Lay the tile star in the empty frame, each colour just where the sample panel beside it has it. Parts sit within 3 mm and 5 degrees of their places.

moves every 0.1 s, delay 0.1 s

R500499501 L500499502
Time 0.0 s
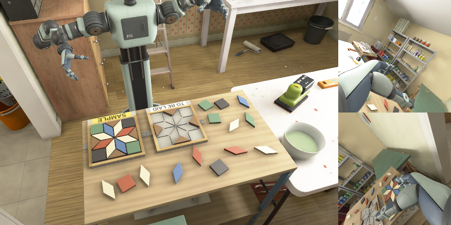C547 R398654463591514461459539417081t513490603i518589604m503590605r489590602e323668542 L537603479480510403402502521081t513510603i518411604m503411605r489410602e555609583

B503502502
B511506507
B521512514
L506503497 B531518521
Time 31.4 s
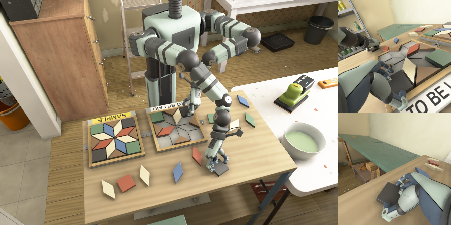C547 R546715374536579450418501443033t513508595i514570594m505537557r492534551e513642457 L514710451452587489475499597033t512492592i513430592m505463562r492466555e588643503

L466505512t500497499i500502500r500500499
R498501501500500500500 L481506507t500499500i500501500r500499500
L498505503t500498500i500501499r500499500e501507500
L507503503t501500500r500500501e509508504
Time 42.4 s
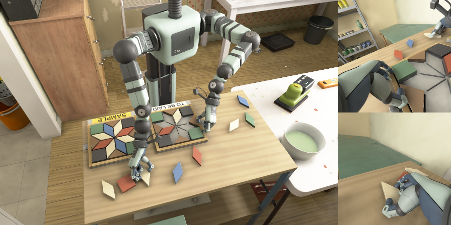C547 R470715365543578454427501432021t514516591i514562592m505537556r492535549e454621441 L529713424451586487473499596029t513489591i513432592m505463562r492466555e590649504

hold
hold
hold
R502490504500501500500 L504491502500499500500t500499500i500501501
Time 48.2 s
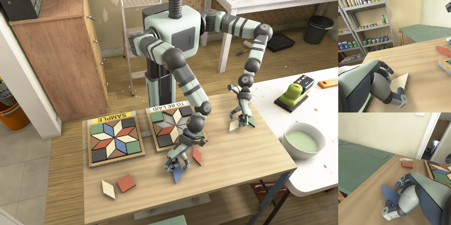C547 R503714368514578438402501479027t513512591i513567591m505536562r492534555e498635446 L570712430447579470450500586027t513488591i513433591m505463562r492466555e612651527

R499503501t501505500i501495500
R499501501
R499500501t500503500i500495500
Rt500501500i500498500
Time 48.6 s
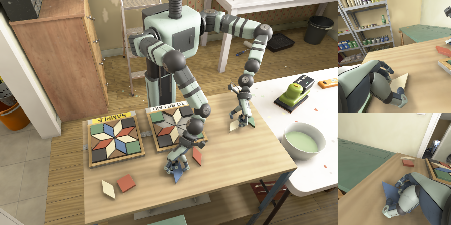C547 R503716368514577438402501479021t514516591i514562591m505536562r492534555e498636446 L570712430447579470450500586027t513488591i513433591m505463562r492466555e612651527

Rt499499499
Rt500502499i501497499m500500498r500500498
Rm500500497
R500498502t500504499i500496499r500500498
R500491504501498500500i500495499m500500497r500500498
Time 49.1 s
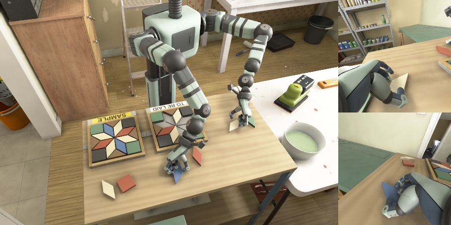C547 R503716368514578438402501479021t514516590i514562591m505536560r492534553e498636446 L570712430447579470450500586027t513488591i513433591m505463562r492466555e612651527

R499482507501495500500t500503499i500496499r500500498
R500476517501489500500m500500498r500500498
R501475529502484500500m500501498r500501498
R503479537502482501500
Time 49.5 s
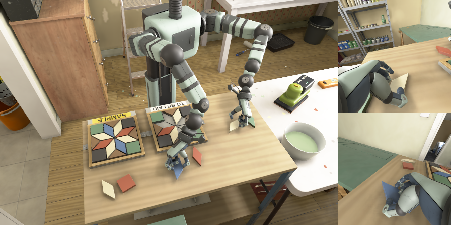C547 R504708373521579442405501467021t514516591i514562592m505536557r492534551e493621449 L570712430447579470450500587027t513488591i513433591m505463562r492466555e612651527

R504485540502482501500t500503499i501495498r500501499
R504491540502483501500t500504499i501494498m500500498r500501499
R505495540502483502500t500505499i501493498r500501498
R505497540502482502500m500500498
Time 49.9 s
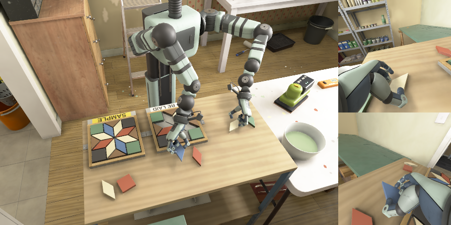C547 R506703390534580451417501444021t514516591i514562591m505537555r492536549e488608455 L570712430447579470450500586027t513488591i513433591m505463562r492466555e612652527

R505499541502481502500t500506499i501492498r500500498
R504502541502482502500m500501499
R505505540501483501500t500506498i501493498
R504509532501484501500t500504498i501496498
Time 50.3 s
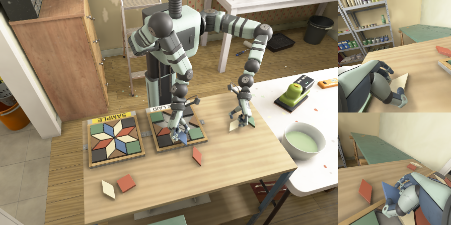C547 R509703408543583464436500423022t514515591i514561592m505538553r492536547e486603459 L570712430447579470450500587027t513488591i513433591m505463562r492466555e612652527

R503511524501486501500t500503499i501497499m500500501r500500501
R501508513501492501500m500499502r500500502
Ri500496499r500499502
hold
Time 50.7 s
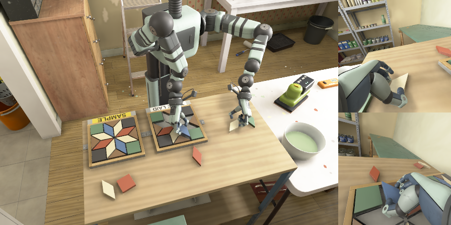C547 R511707416547584472449500414021t514516591i514562592m505537555r492536548e487604459 L570712430447579470450500586027t513488591i513433591m505463562r492466555e612652527

hold
R500504501
R500510502500499500500
R500510501
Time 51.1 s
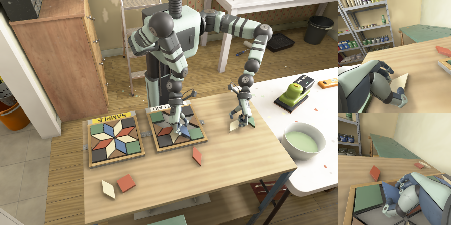C547 R511708417547584473450500414021t514516591i514562592m505537555r492535549e488605458 L570712430447579470450500586027t513488591i513433591m505463562r492466555e612652527

R500507500t500502499i500497499m500500501
R500504500t500501500i500499500m500500501
R500502500t500499500i500501500m500500499
Rm500500499
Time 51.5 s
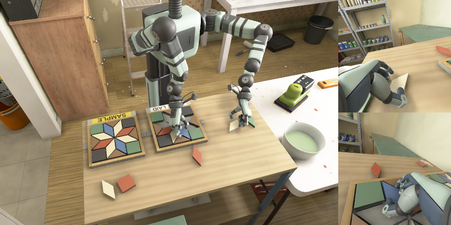C547 R512712416547584473450500413021t514516591i514562592m505537556r492535549e489608456 L570712430447579470450500586027t513488591i513433591m505463562r492466555e612652527

Rt500498500i500502500
hold
Rt500497500i500504500
Ri499504500
Ri499504500
R499498501i499504500
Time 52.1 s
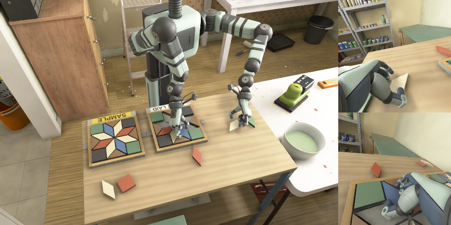C547 R512711416547584473450500413027t514512591i513565591m505537555r492535549e489608456 L570712430447579470450500586027t513488591i513433591m505463562r492466555e612652527

R500491498500502499500
R503484493499504499500i500501500m500500502r500500502
R508481483499508498500i500499500m500500504r500499504
R513483474498512498500m500500505r500499504
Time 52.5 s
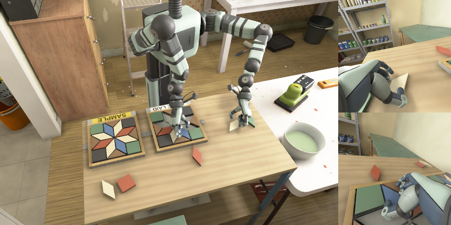C547 R513707414547583470446500416029t514512591i513568591m505537556r492535550e488604459 L570712430447579470450500586027t513488591i513433591m505463562r492466555e612652527

R516489467498514498500t499500500m500500505r500499504
R518497464498514497500i500499500
R517504464498514497500
R515509467497514498500
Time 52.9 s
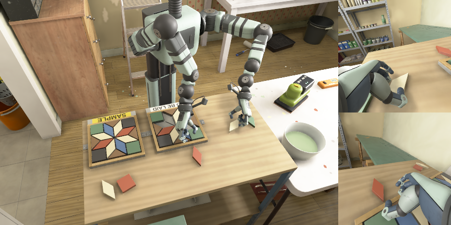C547 R520704398543580459430501428028t513512591i513567592m505537562r492533555e493610457 L570712430447579470450500586027t513488591i513433591m505463562r492466555e612652527

R512514475497513498500
R508517485498511498500
R503511494499506499500
R500503499
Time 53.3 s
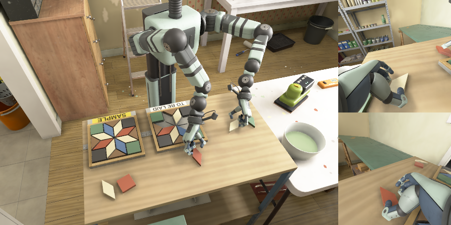C547 R524710388537578450419501442028t513512591i513567592m505537562r492534555e501620454 L570712430447579470450500586027t513488591i513433591m505463562r492466555e612651527

hold
Rm500500501
R499501501
R500507500
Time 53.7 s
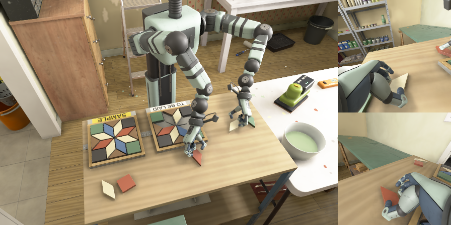C547 R524710388536578449418501442028t513512591i513567592m505537562r492534555e501621454 L570712430447579470450500586027t513488591i513433591m505463562r492466555e612651527

R500512500500500499500
R500511501
R499508501t500502500i500498500
R499504501t501505500i501495500
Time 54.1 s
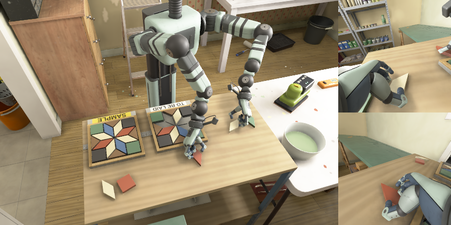C547 R524715388537578449418501442028t513512591i513567592m505537563r492534555e502624453 L570712430447579470450500586027t513488591i513433591m505463562r492466555e612651527

R499501501i501495500
R499500501i501495500
Rt500501500i500498500
Rt500499499i500498499m500500499
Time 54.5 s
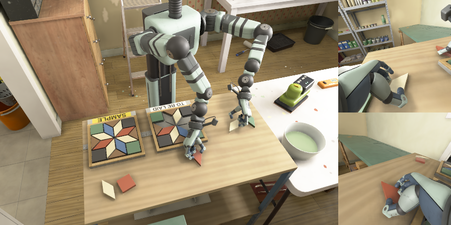C547 R524716388537578449418501442022t514515591i514562592m505537563r492534555e502625453 L570712430447579470450500586027t513488591i513433591m505463562r492466555e612651527

Rt500501499i500497499m500500497r500500498
hold
R499498501t500504499i501496499m500500497r500500497
R498492502500498500500m500500497
R498486504500495500500r500500498
